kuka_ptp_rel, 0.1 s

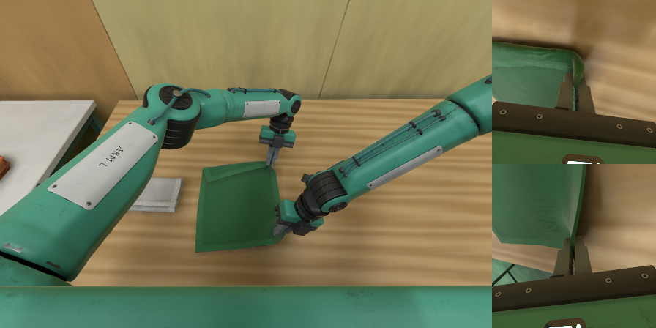R joints 105 31 -144 131 65 -22 103, 353 -95 839, -10 42 -90, -1 -91 -42, 4. L joints 84 -13 -117 42 117 -90 48, 602 -89 839, -37 16 -91, -8 -99 -14, 4. Torso joints 651. Base. Head 0 52. Camera 131 -3 1435, 61 0 -79, 0 -100 0

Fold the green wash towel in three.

R: PTP_REL {A1 0.06, A2 0.05, A3 0.01, A4 0.04, A5 0.14, A6 -0.01, A7 -0.13}
R: GRIP(6.5)
L: PTP_REL {A1 0.10, A2 0.04, A3 -0.03, A4 0.17, A5 -0.04, A6 0.07, A7 0.13}
L: GRIP(0.0)
